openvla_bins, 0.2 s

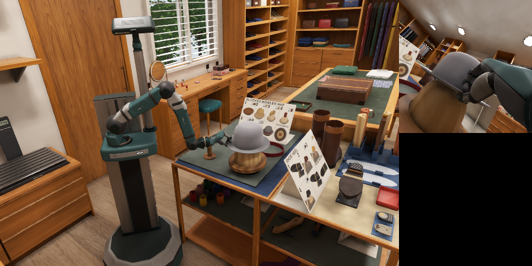R 191 54 1588, 84 40 36, 53 -74 -41, 0, tips 12 26 125, 19 33 100, 5 36 102. Base. Camera 1698, -6 -91 -42

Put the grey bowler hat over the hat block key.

129 147 137 128 128 128 0 128 128 128 128 128 128 128 128 128 128 128 128
